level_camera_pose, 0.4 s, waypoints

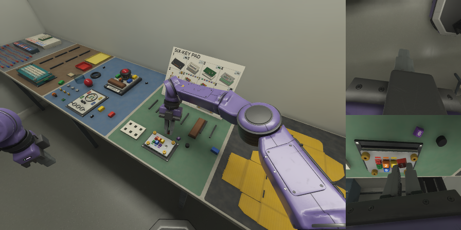R -18 555 389, -10 91 -41, 97 -1 -26, 14. L -433 488 213, 0 100 0, 63 0 -78, 0. Base. Camera 638, 0 75 66, 100 0 0
R496639347490591459597499474014 L392622303500600500563500422000 B500500500

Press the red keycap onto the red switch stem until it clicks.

R479642345478590464585500447011
